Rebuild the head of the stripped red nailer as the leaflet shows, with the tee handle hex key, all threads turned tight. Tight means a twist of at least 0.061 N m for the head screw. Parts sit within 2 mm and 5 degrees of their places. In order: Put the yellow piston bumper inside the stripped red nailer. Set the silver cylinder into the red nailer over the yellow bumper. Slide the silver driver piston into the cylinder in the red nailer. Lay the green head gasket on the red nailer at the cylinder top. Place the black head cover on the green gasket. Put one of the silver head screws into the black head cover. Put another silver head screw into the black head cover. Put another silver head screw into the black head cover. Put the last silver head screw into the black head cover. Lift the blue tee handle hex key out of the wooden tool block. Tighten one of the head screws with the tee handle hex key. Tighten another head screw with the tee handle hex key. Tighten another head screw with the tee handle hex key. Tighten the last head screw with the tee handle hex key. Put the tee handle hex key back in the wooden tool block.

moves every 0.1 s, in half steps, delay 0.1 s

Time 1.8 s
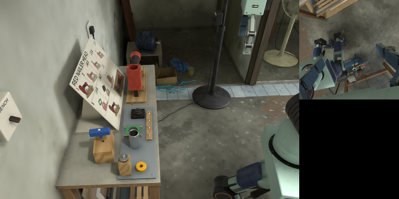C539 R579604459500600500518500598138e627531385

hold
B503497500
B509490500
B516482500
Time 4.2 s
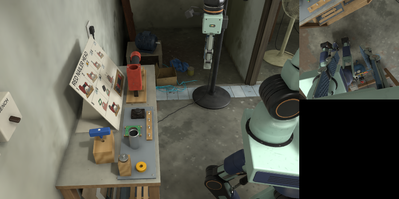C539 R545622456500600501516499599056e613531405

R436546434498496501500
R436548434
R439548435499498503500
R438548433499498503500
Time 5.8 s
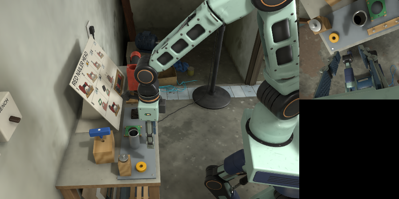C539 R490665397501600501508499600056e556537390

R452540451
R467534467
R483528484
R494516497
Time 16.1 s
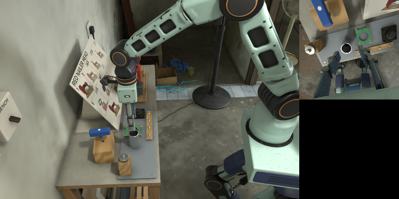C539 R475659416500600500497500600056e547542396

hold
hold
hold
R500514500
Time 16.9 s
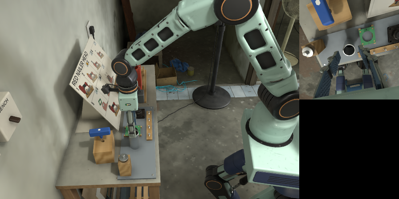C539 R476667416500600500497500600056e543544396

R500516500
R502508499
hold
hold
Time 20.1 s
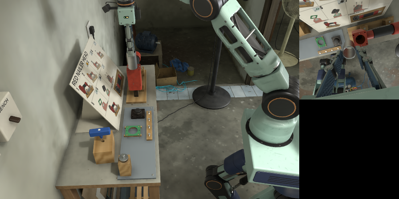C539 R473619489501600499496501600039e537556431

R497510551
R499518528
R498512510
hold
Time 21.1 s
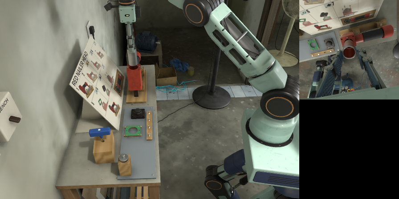C539 R472623497500600500496500600039e535561436

R500508500
R501508497
R499510498
R500508500
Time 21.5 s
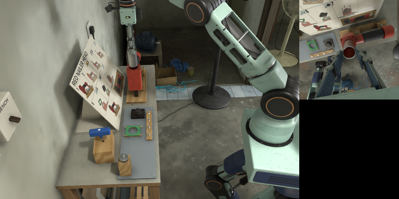C539 R472625497499600500496500600039e536560435

R500510500
R500510500
R500508500
R500508500
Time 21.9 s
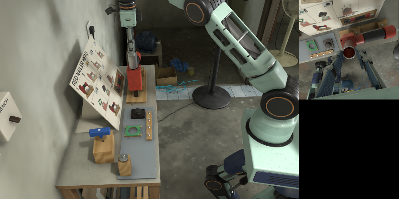C539 R472627497499600500496500600039e535560435

R500508500
hold
R500502500
hold
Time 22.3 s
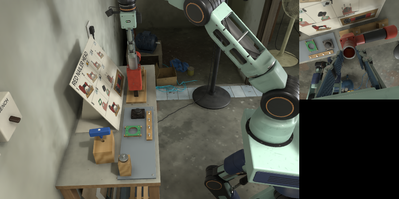C539 R472628497499600500496500600039e535560435

hold
R500512500
R500524500
R500532500
R500534500
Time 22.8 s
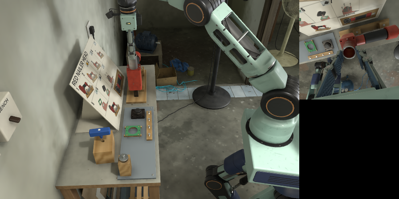C539 R472632497499600500496500600039e535560435

R500536500e490506494
R500536500
R500532500
R500526500
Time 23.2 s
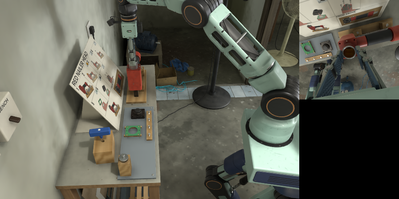C539 R472640497499600500496500600039e533561434

R500520500
R500514500500500500510
R500506500
hold
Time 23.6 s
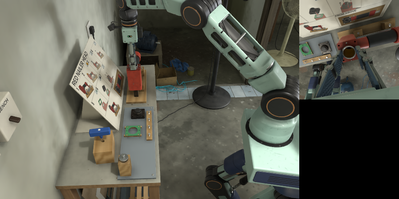C539 R472644497499600500496500600045e533562434

hold
hold
hold
R500484496
R501468484500500500479
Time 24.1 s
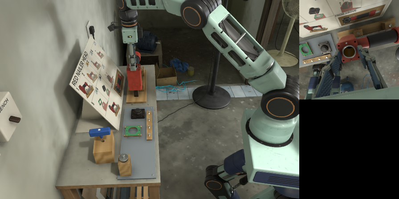C539 R472643497499600500496500600049e533561434

R499466451
R497476420
R496488405
R496498401
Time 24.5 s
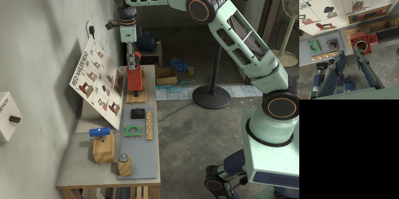C539 R472638481499600500496500600028e537553424

R497506400
R497510395
R495514396
R496516401
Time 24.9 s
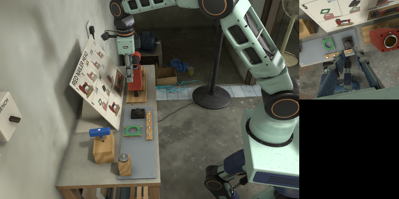C539 R471640459499600500496499600028e542546412

R496518398
R496518398e512486453
R497516400
R496516401
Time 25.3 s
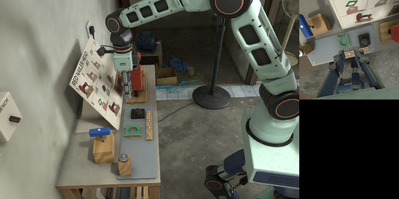C539 R471644437499600500496500600028e546542402

R495518399
R495518399
R497518400
R496516398
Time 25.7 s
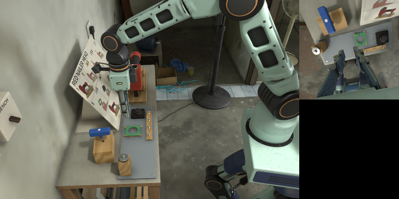C539 R470647415500600500496500600028e548541395

R495516399
R496518403
R498520411
R497520425
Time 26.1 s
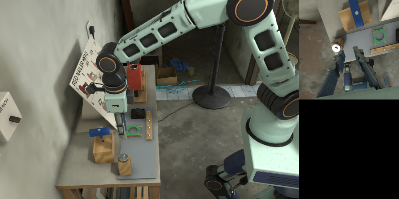C539 R469651393500600500496500600028e548542388

R498520449
R499520471
R499512489
R499504498
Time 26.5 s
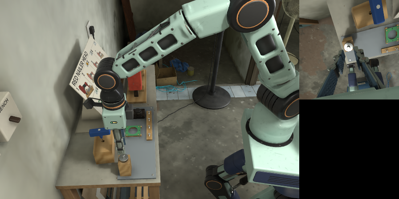C539 R469655385500600500496500600028e547543385

hold
hold
R500516500
R500532500
R500538500
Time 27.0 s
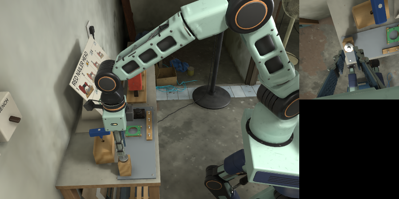C539 R469659385500600500496500600028e545544385

R500536500500502500500
R502528499
R501518497
R500508500
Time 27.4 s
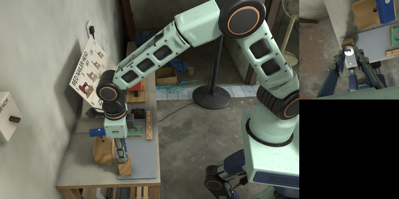C539 R469665385500600500497500600028e543546384

hold
R500500500
R500500500500500500472
hold
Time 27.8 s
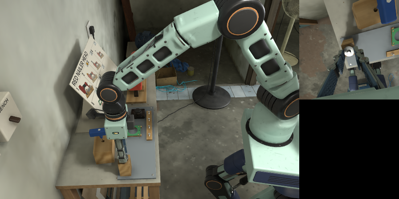C539 R469665385500600500497500600025e542546384

R500500500
hold
hold
hold
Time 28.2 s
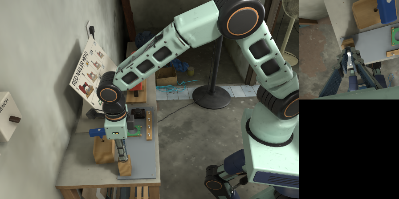C539 R469665385500600500497500600011e542546384

hold
hold
R500486500
R500466500
R500440500e524484499
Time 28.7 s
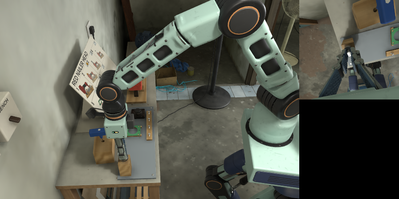C539 R469662385500600500497500600011e544545384

R500418500
R500406509
R500408527
R502432560
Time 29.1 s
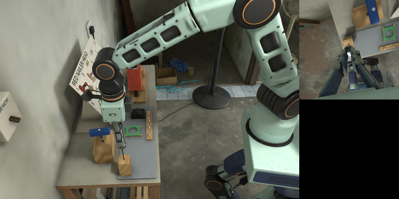C539 R469643388499600500497500600011e551540386

R502460587
R503474600
R505474604
R505474604
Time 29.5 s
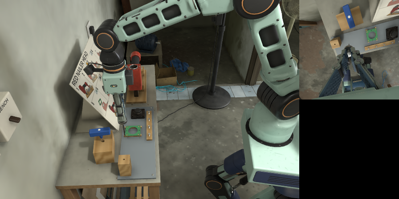C539 R470635408500600500497500600011e553539394

R505474604
R504474602
R504474602
R505474605
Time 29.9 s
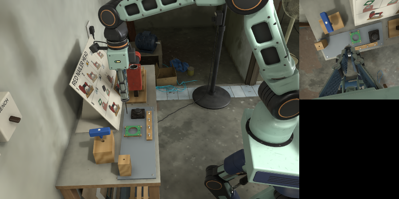C539 R470629431500600500497500600011e551540401

R505474604
R505474604e474518532
R502474603
R503474605
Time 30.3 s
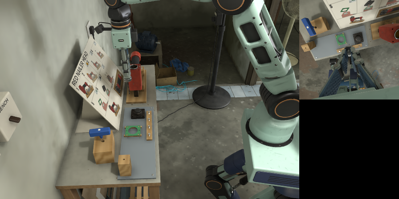C539 R471623454500600499497501600011e546543409

R505474604
R505474604
R505476604
R503482605
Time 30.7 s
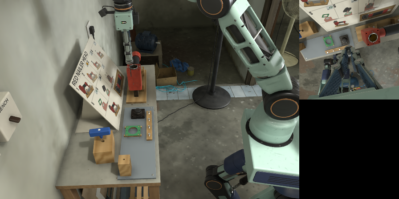C539 R472617477500600500497500600011e540550421

R505492604
R502522585
R500552561
R501574531
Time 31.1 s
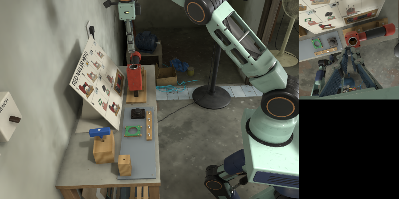C539 R473622496500600499497501600011e535560435

R501578511
R500560500
R499540498
R499518498
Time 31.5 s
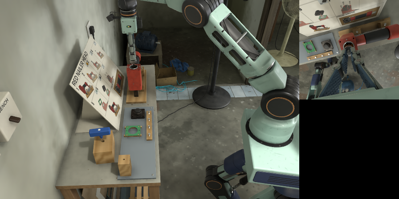C539 R473635497500600500497500600011e534561434

hold
R500500500
R500500500
hold
R500502500
R498506501
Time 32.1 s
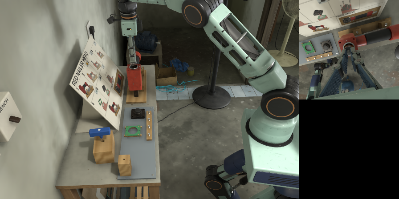C539 R473636497500600500497500600011e534561434

R498510501
R499510498
R499508498
R500508500
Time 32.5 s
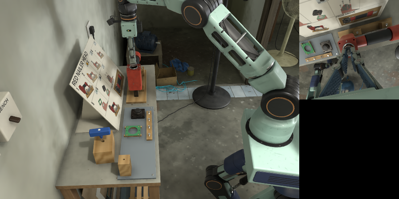C539 R472638497500600500497500600011e534561434

R500510500
R500510500
R500508500
R500508500
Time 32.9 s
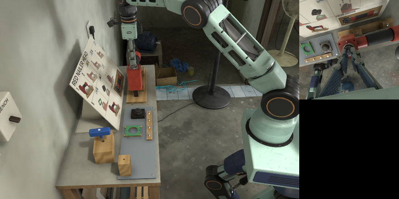C539 R472640497500600500497500600011e533561434

R500510500
R500510500
R500510500
R500508500
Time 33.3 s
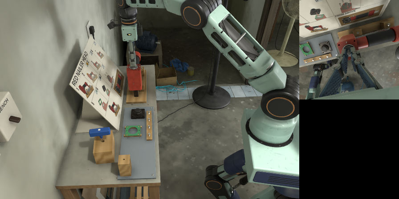C539 R472642497500600500497500600011e533562434

hold
hold
hold
R500500500499500498510
hold
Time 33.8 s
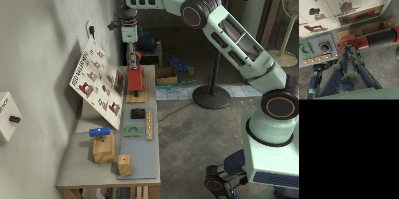C539 R472643497500600500497500600011e533562434

R500502500
hold
hold
hold
R500484491
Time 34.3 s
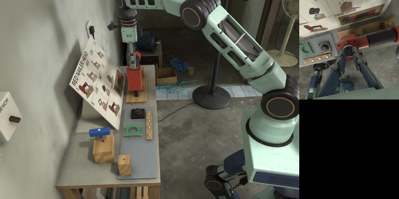C539 R472643497500600500497500600021e533562434

R500470478500504500540
R499474455500514500540e506472459
R500486439500524500540e506468447
R499494437500530500540
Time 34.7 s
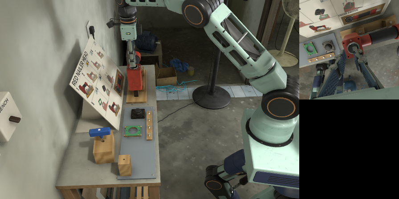C539 R472639490500600500505500600032e534557427

R503498444500532500540
R500500448500534500527
R498502445500536500500
R499506446499536498500
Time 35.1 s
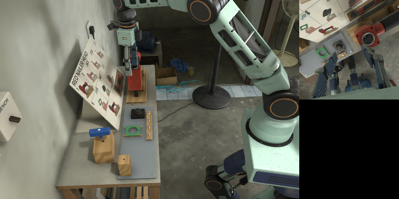C539 R472638477499600500530500596079e536552417

R501512450499534498500
R498520454500534500500
R498526454500534500500
R500532457500534500500
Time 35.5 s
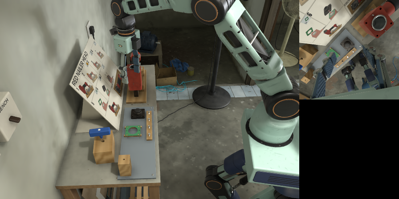C539 R472642466500600500554500584079e537549410

R500536462500536500500
R499538464500536500500
R499540464500534500500
R499540464500534500500
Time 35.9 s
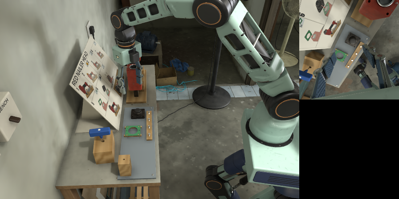C539 R472650458500600501575500566079e536550405

R500540466500534500500
R499540464498534501500
R499540464498534501500
R500540466500534500500
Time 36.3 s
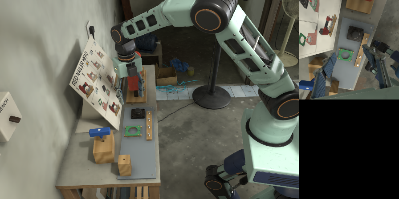C539 R472659450500600500590500544079e534551400

R499540464500534500500e486514469
R499540464500534500500
R499540464500534500500
R499544464500532500500
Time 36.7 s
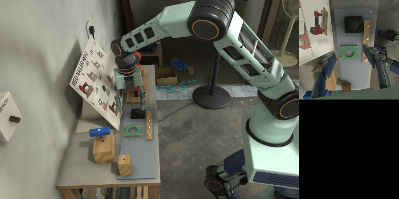C539 R472668442500600500598500519079e531554394

R498548462500528500500
R500544473500516500500
R499532485
R501518493
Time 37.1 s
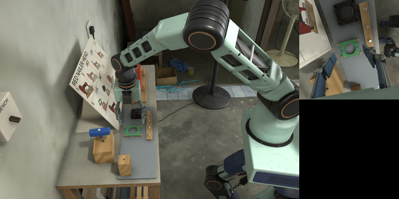C539 R472677435500600500600500502079e528558390

hold
hold
hold
R500512500
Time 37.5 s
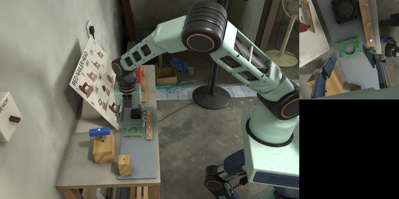C539 R472679435500600500600500502079e528558390

R502524499
R502528499
R499526498
R499522498
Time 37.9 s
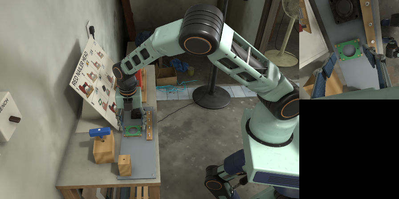C539 R472684435500600500600500502079e526560391

R500514500
R501506502
hold
hold
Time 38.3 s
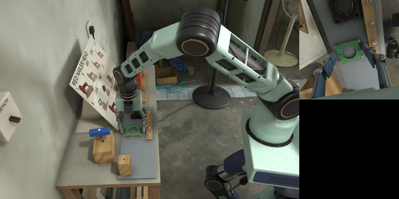C539 R472686435500600500600500502079e525561391

R500500500500500500481
hold
hold
hold
hold
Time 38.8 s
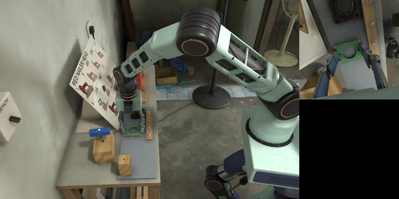C539 R472686435500600500600500502064e525561391

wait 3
R500488500
R500470500
R501446506
R499428516
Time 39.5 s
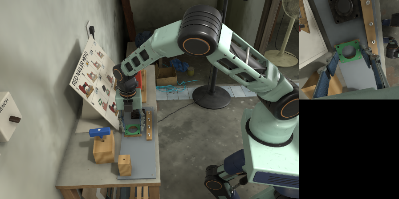C539 R472682435500600500600500502064e528558391

R500422538
R500424556
R501426567e509488527
R500428570e505492527
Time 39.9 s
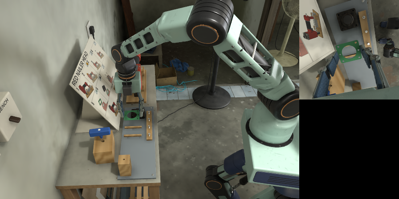C539 R472665444500600500600500502064e532553395

R500428570
R501426572
R501428572
R500432570
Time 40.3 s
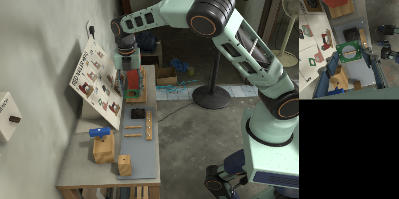C539 R472648460500600500600500503064e533552403

R501446579
R501464588
R500480595
R500490599
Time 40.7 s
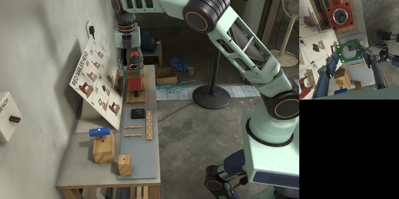C539 R472637478500600500600500503064e530557416

R501498592
R500502577
R500508552
R500516527
